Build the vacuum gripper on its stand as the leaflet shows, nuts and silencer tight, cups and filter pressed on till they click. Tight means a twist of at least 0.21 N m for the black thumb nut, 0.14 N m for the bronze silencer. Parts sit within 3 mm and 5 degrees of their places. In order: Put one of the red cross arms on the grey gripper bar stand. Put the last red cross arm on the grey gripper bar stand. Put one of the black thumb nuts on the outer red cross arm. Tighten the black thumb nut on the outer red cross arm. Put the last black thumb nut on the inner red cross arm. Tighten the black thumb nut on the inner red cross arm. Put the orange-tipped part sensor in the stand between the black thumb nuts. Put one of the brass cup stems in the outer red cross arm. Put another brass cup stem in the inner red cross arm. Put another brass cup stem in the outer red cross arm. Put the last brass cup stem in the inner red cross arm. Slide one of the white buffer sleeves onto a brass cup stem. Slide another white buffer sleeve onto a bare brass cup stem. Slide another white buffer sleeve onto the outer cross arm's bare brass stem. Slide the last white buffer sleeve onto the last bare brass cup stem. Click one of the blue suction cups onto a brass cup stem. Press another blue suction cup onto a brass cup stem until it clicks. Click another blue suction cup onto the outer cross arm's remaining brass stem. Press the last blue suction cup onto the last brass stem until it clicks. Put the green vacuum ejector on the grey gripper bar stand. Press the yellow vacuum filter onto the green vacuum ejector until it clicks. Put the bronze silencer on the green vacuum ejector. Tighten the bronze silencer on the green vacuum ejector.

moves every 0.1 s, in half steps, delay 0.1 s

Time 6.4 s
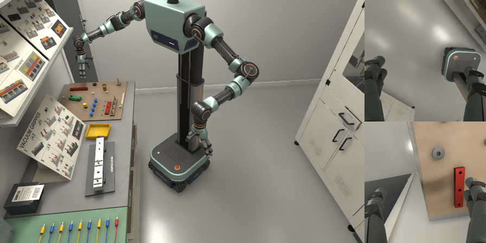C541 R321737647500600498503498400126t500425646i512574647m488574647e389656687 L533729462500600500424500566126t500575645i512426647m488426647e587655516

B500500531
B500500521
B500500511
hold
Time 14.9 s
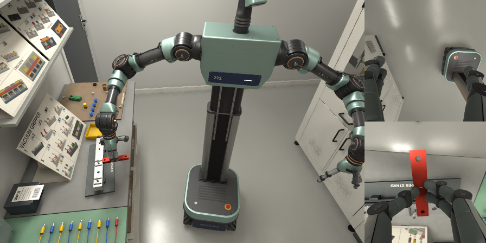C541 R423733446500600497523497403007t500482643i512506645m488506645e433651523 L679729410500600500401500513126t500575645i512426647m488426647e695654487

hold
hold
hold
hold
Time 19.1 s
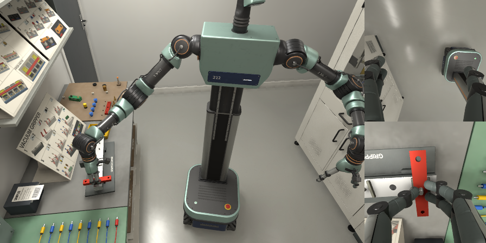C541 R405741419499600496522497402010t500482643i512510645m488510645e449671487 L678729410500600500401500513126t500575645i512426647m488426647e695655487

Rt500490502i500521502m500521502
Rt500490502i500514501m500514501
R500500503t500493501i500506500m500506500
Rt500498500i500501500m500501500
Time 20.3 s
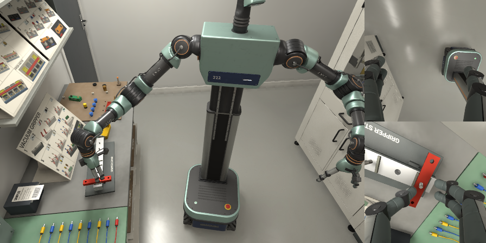C541 R407734420502600497580497441030t500476645i512523647m488523647e447670490 L678729410500600500401500513126t500575645i512426647m488426647e695655487

R507498505500412500500
R505498506500414500500
R504498505500414500500
R504498505500414500500
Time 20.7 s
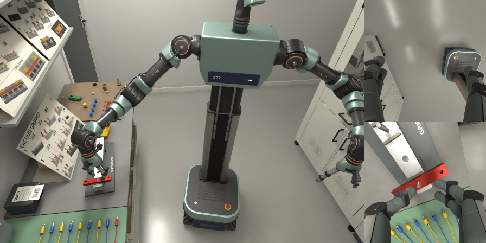C541 R408734421503600499600497493030t500476645i512523647m488523647e447670489 L678729410500600500401500513126t500575645i512426647m488426647e695655487

R505498503500416500500
R507498505500414500500
R507498505500414500500
R507498505500412500500
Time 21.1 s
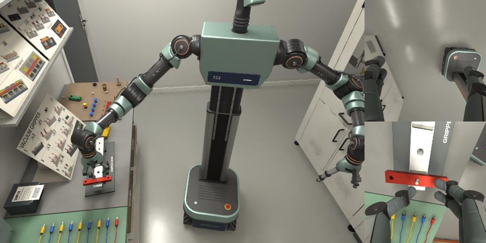C541 R409734421503600501580497560030t500476645i512523647m488523647e447670489 L678729410500600500401500513126t500575645i512426647m488426647e695655487

R504498505498414501500
R504498505498414501500
R504498505500414500500
R507498505500414500500
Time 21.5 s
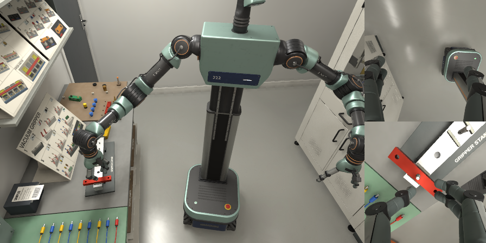C541 R410734422502600503529497596030t500476645i512523647m488523647e448671490 L678729410500600500401500513126t500575645i512426647m488426647e695655487

R507498505500412500500
R505498506500414500500
R504498505500414500500
R504498505500414500500
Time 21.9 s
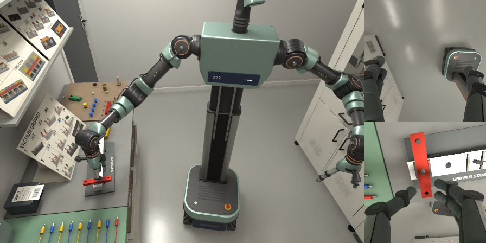C541 R411734422500600503473497596030t500476645i512523647m488523647e448672491 L678729410500600500401500513126t500575645i512426647m488426647e695655487

R505498506499414498500
R505498506499414498500
R505498506498414501500
R505498503498414501500
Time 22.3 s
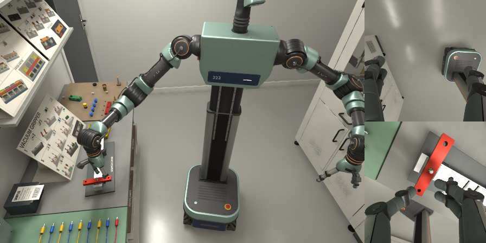C541 R412734423498600502421497561030t500476645i512523647m488523647e448672493 L678729410500600500401500513126t500575645i512426647m488426647e695655487

R507500505500414500500
R507498505499414498500
R505498506499414498500
R504498505500414500500
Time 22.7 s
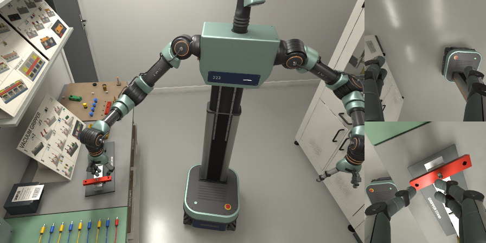C541 R413734423497600500400497502030t500476645i512523647m488523647e447672496 L678729410500600500401500513126t500575645i512426647m488426647e695655487

R504498505500414500500
R504498505500414500500
R504498505499424498500
R503498503499456498500
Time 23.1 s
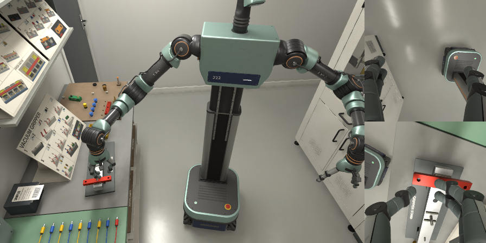C541 R414734424498600498419498441030t500476645i512523647m488523647e447672498 L678729410500600500401500513126t500575645i512426647m488426647e695655487

R501498504500484500500
hold
hold
B499499498
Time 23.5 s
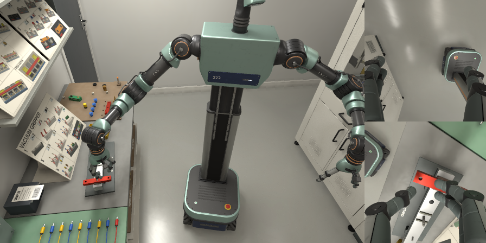C541 R414734424498600499421497439030t500476645i512523647m488523647e447672498 L678729410500600500401500513126t500575645i512426647m488426647e695655487

B495497491
B487493478
B478488464
B471484451
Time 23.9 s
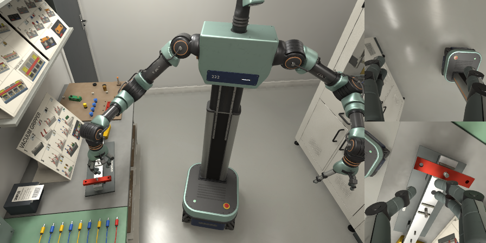C541 R408734437498600499417498444030t500476645i512523647m488523647e443672511 L670730408500600501402499519126t500575645i512426647m488426647e691654484

B464481440
B459479432
B456477427
R503498500 B456477425
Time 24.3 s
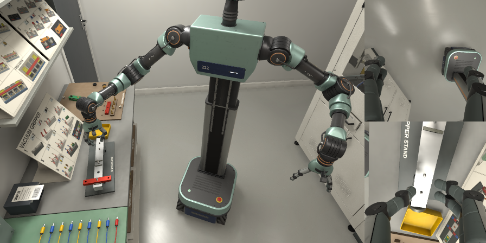C541 R388734489498600499408498461030t500476645i512523647m488523647e438672553 L640729409500600500408500538126t500575645i512426647m488426647e675654479

B456478425
B458479429
B461480434
B467483444
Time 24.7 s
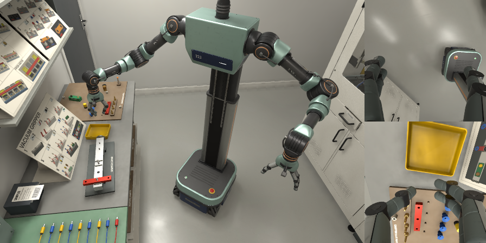C541 R379734547498600499402498481030t500476645i512523647m488523647e442672598 L609729416500600500418500557126t500575645i512426647m488426647e658655476

B474486454
B482490468
B490494482
hold
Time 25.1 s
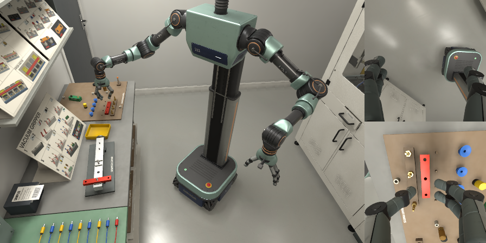C541 R380734576498600499400498492030t500476645i512523647m488523647e447672620 L595728422500600500424500565126t500575645i512426647m488426647e649655476

hold
hold
hold
hold
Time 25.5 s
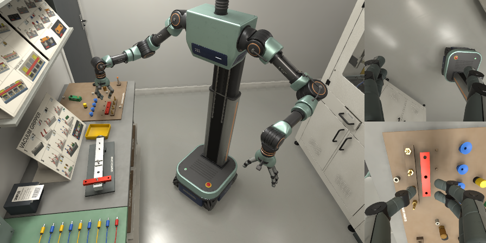C541 R380734574498600500400498492030t500476645i512523647m488523647e447672620 L594729420500600500424500565126t500575645i512426647m488426647e649655476

hold
hold
hold
hold
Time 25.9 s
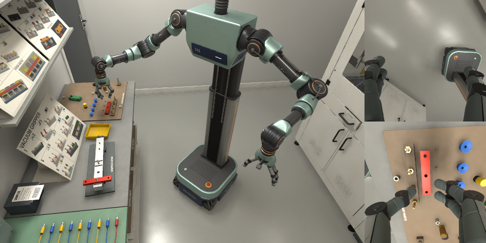C541 R380734575498600500400498492030t500476645i512523647m488523647e447672620 L595729421500600500424500565126t500575645i512426647m488426647e649655476

hold
R495530507
R491562511
R492578509500502500500
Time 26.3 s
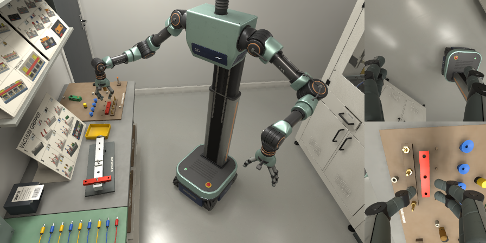C541 R379741576498600500400498492030t500476645i512523647m488523647e448674617 L595729421500600500424500565126t500575645i512426647m488426647e649655476

R495572507
R500546503
hold
hold
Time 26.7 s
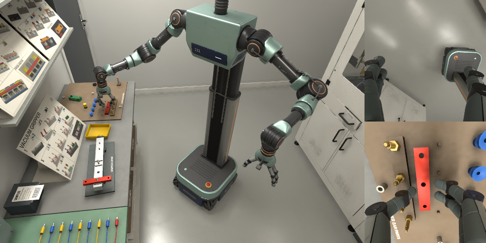C541 R378751576498600500400498492030t500476645i512523647m488523647e449676612 L594729421500600500424500565126t500575645i512426647m488426647e649655476

hold
hold
hold
R498500501
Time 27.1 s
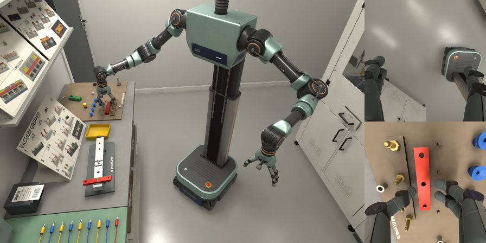C541 R378751576497600500400498493030t500476645i512523647m488523647e449676612 L595729421500600500424500565126t500575645i512426647m488426647e649655476

hold
hold
hold
R501504504
R501510504
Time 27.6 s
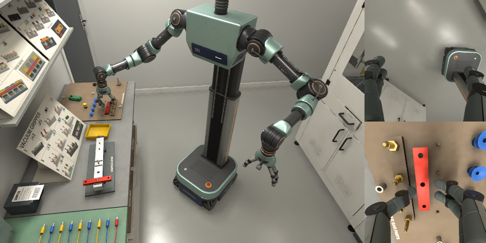C541 R378752577497600500400497493030t500476645i512523647m488523647e449676612 L595729421500600500424500565126t500575645i512426647m488426647e649655476

R503512503
R501512502
R501508502
R501504502
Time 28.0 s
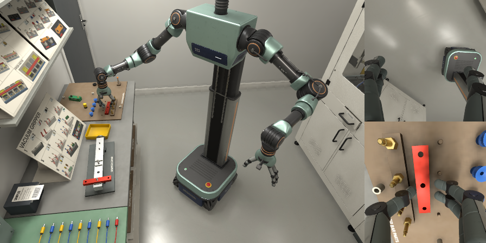C541 R378754577498600500400498493030t500476645i512523647m488523647e449677611 L595729421500600500424500565126t500575645i512426647m488426647e649655476

R498500501
R497500500
R496500501
R496502501
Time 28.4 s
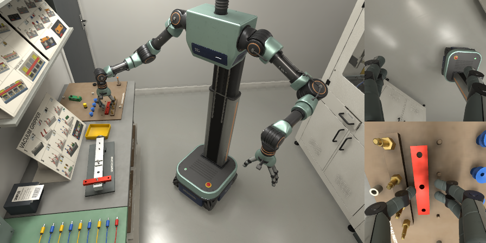C541 R377755577498600500400498493030t500476645i512523647m488523647e448676610 L595729421500600500424500565126t500575645i512426647m488426647e649655476

hold
R501504502i500495500m500495500
Ri500494500m500494500
R503502503i500494500
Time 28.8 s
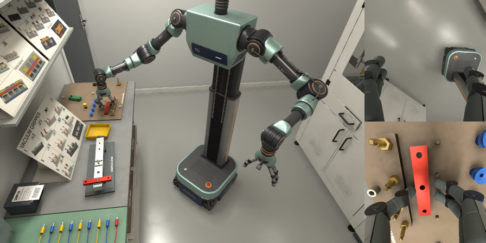C541 R377756577498600500400498493027t500476645i512520647m488520647e448676609 L595729421500600500424500565126t500575645i512426647m488426647e649655476

Ri500494499m500494499
Ri500494500m500494500
Ri500494500m500494500
Ri500495500m500498500
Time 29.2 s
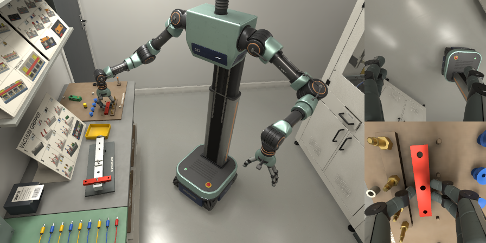C541 R377756577497600500400497493022t500475645i512514647m488515647e448676609 L595729421500600500424500565126t500575645i512426647m488426647e649655476

Rt500505498i500497498m500497498
Rt500515495i500491495m500491495
Rt500524491i500485493m500484493
Rt500525490i500483492m500483492
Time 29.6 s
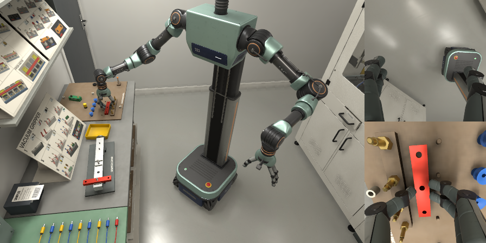C541 R377756577498600500400498493018t500478645i512513646m488513646e448676609 L594729421500600500424500565126t500575645i512426647m488426647e649655476

Ri500482492
Rm500482492
R503496500
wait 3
R501484502500520500500
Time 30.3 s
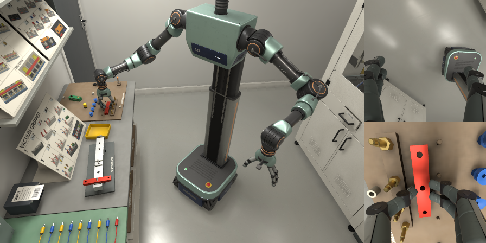C541 R377756577498600500400498493018t500478645i512513646m488513646e448676609 L595729421500600500424500565126t500575645i512426647m488426647e649655476

R501470502498542501500
R503464503498562501500
R503464503500574500500
R501462502500580500500
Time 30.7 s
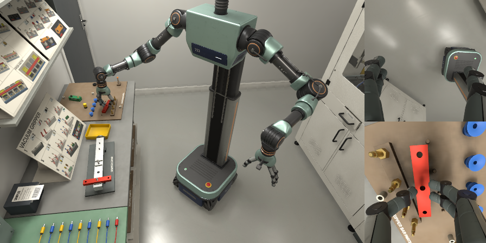C541 R377749577497600501406497534018t500478645i512513646m488513646e448676613 L595729421500600500424500565126t500575645i512426647m488426647e649655476

R502462499500582500500
R503464500500582500500
R501464502500582500500
R500464503500582500500
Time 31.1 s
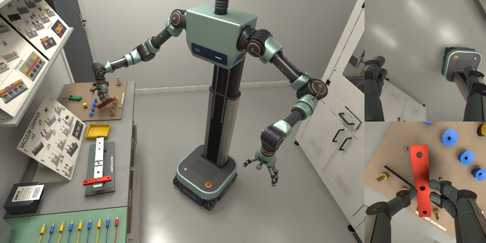C541 R377742577498600502441497581018t500478645i512513646m488513646e447674615 L594729421500600500424500565126t500575645i512426647m488426647e649655476

R500464500498582501500
R499466498498580501500
R493468498499580498500
R486474493499580498500
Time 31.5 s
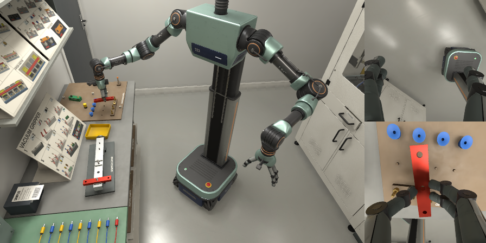C541 R376735576499600502498498600018t500478645i512513646m488513646e445672615 L595729421500600500424500565126t500575645i512426647m488426647e649655476

R482484492500570500500
R488494495500544500500
R496496498
hold
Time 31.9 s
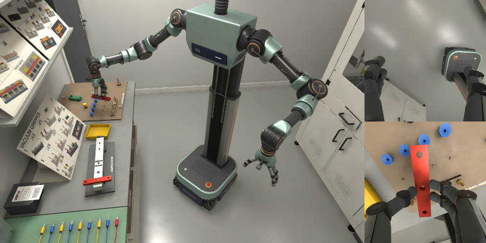C541 R373734575501600502531498595018t500478645i512513646m488513646e443671611 L594729421500600500424500565126t500575645i512426647m488426647e649655476

hold
hold
hold
B501501503
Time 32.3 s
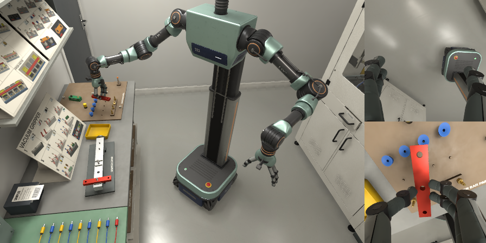C541 R374733575500600502531498595018t500478645i512513646m488513646e443671611 L595729421500600500424500565126t500575645i512426647m488426647e649655476

B506503514
B512506528
B518510542
B523513555
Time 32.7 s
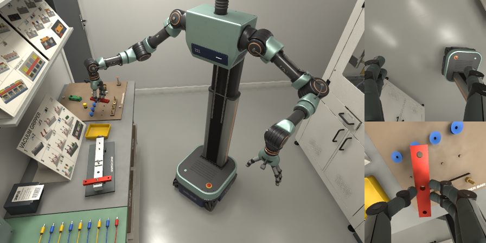C541 R373733562500600502526498597018t500478645i512513646m488513646e440671598 L602728420500600500420500561126t500575645i512426647m488426647e655655478

B527516565
B528517569
B530519574
B529518572
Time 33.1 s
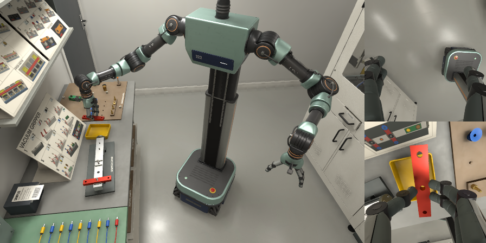C541 R377734510500600502506498600018t500478645i512513646m488513646e436671558 L630729417500600500410500544126t500575645i512426647m488426647e671655486

B527516568
B525514562
B521512552
B516510539
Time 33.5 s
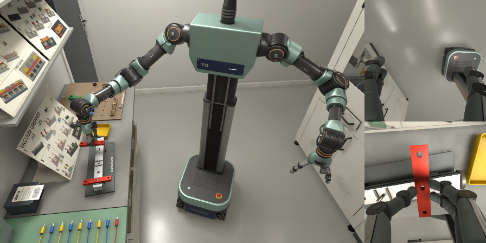C541 R393733459499600503485497599018t500478645i512513646m488513646e439671524 L660729421500600500403500524126t500575645i512426647m488426647e684654495

B511506526
B505502511
hold
hold
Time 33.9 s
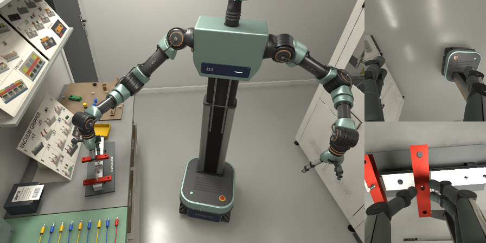C541 R398733448499600502480497598018t500478645i512513646m488513646e441671515 L667729422500600500402500519126t500575645i512426647m488426647e687654498

hold
hold
hold
hold
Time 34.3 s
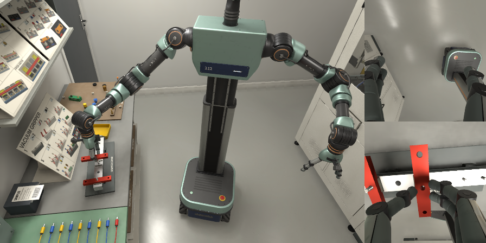C541 R398733449499600502480498598018t500478645i512513646m488513646e441671515 L666729423500600500402500519126t500575645i512426647m488426647e687655498

hold
hold
hold
R508504503
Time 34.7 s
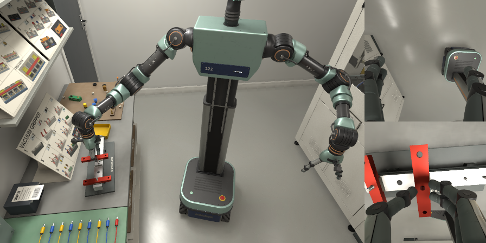C541 R398733449499600502480498598018t500478645i512513646m488513646e441671515 L666729423500600500402500519126t500575645i512426647m488426647e687655498

R515510503
R513508502
hold
hold
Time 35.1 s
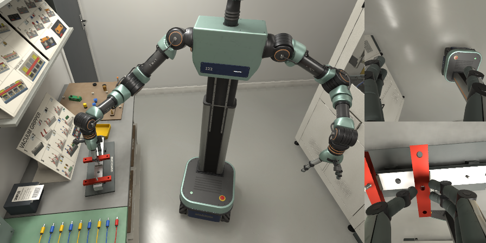C541 R400735449499600502480498598018t500478645i512513646m488513646e442672516 L666729423500600500402500519126t500575645i512426647m488426647e687655498

hold
R500500503499500498500m500483493
R501500502500498497500
R501502502
R501502502
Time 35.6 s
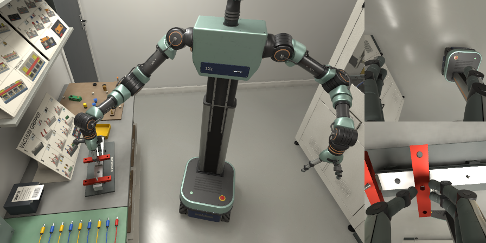C541 R400736449500600502480498598018t500478645i512513646m488514646e442672515 L666729423500600500402500519126t500575645i512426647m488426647e687655498

R503502503
R503502503
R500504503
R500508503
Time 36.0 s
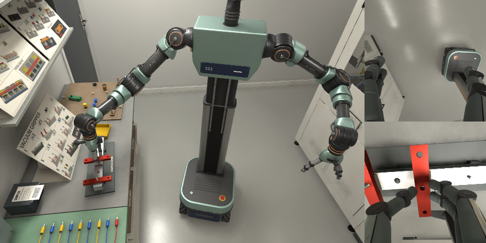C541 R400737449500600502479498598018t500478645i512513646m488514646e442672515 L666729423500600500402500519126t500575645i512426647m488426647e687655498

R501508502
R501508502
R500508503
R500510503
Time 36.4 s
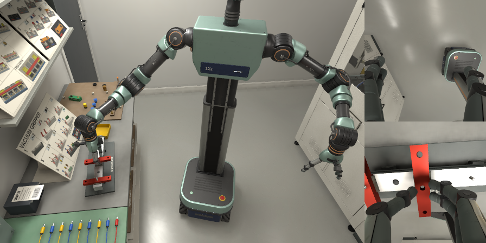C541 R400739449500600502479498598018t500478645i512513646m488514646e443673514 L666729423500600500402500519126t500575645i512426647m488426647e687655498

R500508503
R501508502
R501508502
R501510502
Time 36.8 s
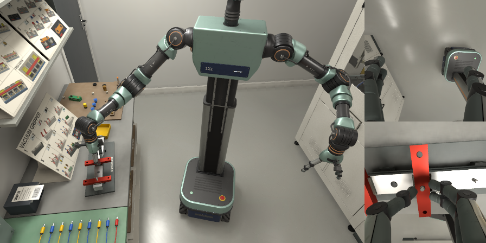C541 R400742449500600502479498598018t500478645i512513646m488514646e443673514 L666729423500600500402500519126t500575645i512426647m488426647e687655498

R500506503
hold
R500498503
hold
hold
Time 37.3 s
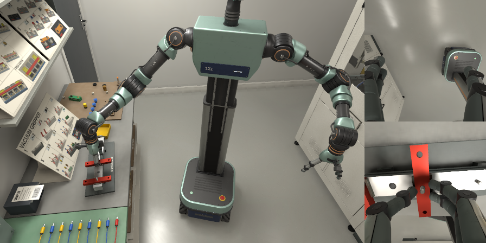C541 R400743449500600502480498598018t500478645i512513646m488513646e444673513 L666729423500600500402500519126t500575645i512426647m488426647e687655498

hold
hold
R500500503
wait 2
Rt500512496i500491497m500491497
Rt500501500i500499500m500499500
Rt500498500i500502500m500501500
Rt500498500i500503500m500503500
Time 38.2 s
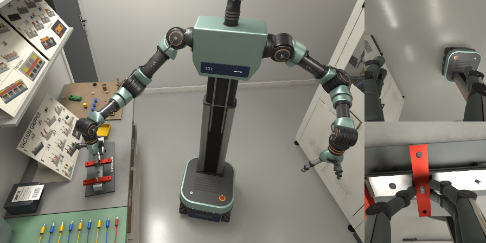C541 R400743449500600502480498598022t500475645i512514646m488515646e444673513 L666729423500600500402500519126t500575645i512426647m488426647e687655498

Rt500497500i500504500m500504500
Rt500494500i500511500m500510500
Rt500493500
Rt500496500m500508500
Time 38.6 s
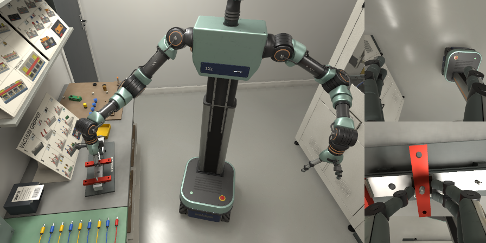C541 R400743449500600502480498598034t500471645i512522646m488522646e444673513 L666729423500600500402500519126t500575645i512426647m488426647e687655498

Rt500501500
Rt500504500
R500482506t500502500i500503500m500503500
R498452510500502500500
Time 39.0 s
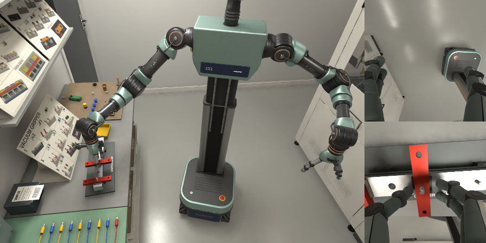C541 R400742449500600502479498598037t500472645i512526646m488526646e443673514 L666729423500600500402500519126t500575645i512426647m488426647e687655498

R489446528500504500500t500499500
R475466553501508502500
R474490556500508500500
R486498530
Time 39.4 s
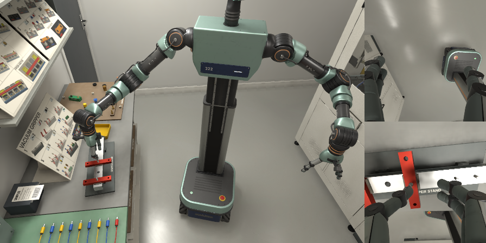C541 R396735458500600502484498599040t500471645i512528646m488528646e438669524 L666729423500600500402500519126t500575645i512426647m488426647e687655498

hold
hold
R501498502
hold
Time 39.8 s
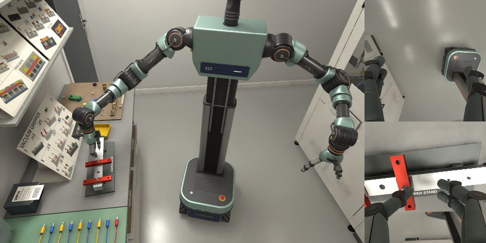C541 R396735458500600502484498599040t500471645i512528646m488528646e437669524 L666729423500600500402500519126t500575645i512426647m488426647e687655498

hold
hold
hold
B498497494
